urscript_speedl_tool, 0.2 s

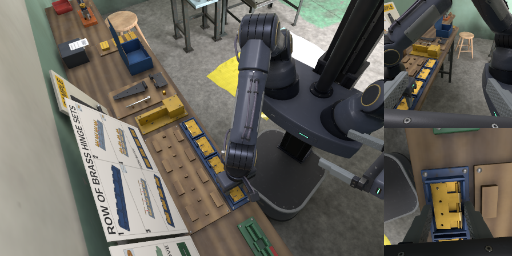R 90 790 304, 0 100 0, -88 0 -47, 44. L 313 523 289, -62 29 73, 77 4 64, 110. Base. Camera 824, -5 82 57, 100 6 0

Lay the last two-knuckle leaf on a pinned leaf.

speedl(in_tool([-0.008, -0.008, -0.112, -0.05, 0.12, 0.00]), a=5) # right
rq_move(152) # right
speedl(in_tool([0.000, 0.000, 0.000, 0.00, 0.00, 0.00]), a=5) # left
rq_move(0) # left
set_base([0.000, 0.000, 0.00])
